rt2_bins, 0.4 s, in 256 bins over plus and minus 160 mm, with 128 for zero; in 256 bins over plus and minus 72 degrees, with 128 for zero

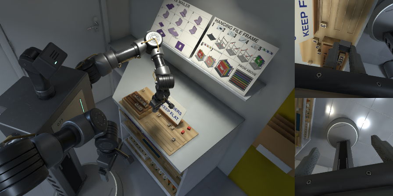R 371 -111 434, 0 0 -100, 0 -100 0, 110. L 395 417 189, -16 12 -98, -51 -86 -2, 22. Camera 597 -426 1223, -20 65 -73, 94 33 3

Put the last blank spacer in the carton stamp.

0 128 128 128 128 128 128 0 47 157 122 121 132 126 217
